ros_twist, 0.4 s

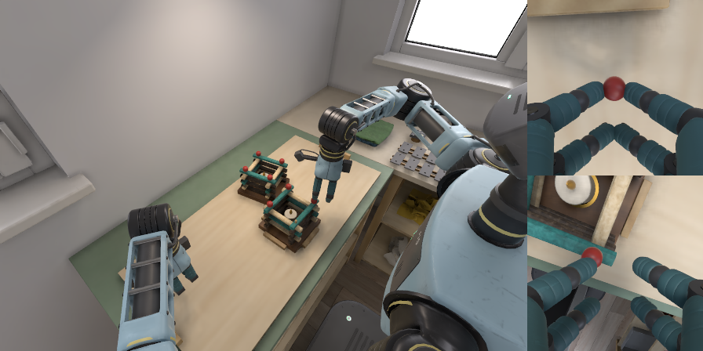R 363 -98 149, 0 0 -100, 38 -92 0, 26, tips 19 -21 131, 19 21 131, -19 21 131, -19 -21 131. L 509 307 80, 1 0 -100, 100 -6 1, 12, tips 18 13 130, 19 -15 131, -19 -7 128, -19 6 127. Base. Camera 174 390 681, 47 -56 -69, -77 -64 -1

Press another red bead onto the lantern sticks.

right_twist: {linear: {x: -0.001, y: -0.001, z: -0.032}, angular: {x: 0.00, y: 0.00, z: 0.00}}
right_gripper: {position: 0.027}
right_thumb: {thumb_x: 0.000, thumb_y: 0.003, thumb_z: 0.001}
right_index: {index_x: 0.000, index_y: 0.000, index_z: 0.000}
right_middle: {middle_x: 0.000, middle_y: 0.000, middle_z: 0.000}
right_ring: {ring_x: 0.000, ring_y: 0.000, ring_z: 0.000}
left_twist: {linear: {x: -0.085, y: -0.195, z: 0.050}, angular: {x: 0.00, y: 0.01, z: 0.03}}
left_gripper: {position: 0.000}
left_thumb: {thumb_x: 0.000, thumb_y: 0.000, thumb_z: 0.000}
left_index: {index_x: 0.000, index_y: 0.000, index_z: 0.000}
left_middle: {middle_x: 0.000, middle_y: 0.000, middle_z: 0.000}
left_ring: {ring_x: 0.000, ring_y: 0.000, ring_z: 0.000}
cmd_vel: {linear: {x: 0.000, y: 0.000}, angular: {z: 0.000}}
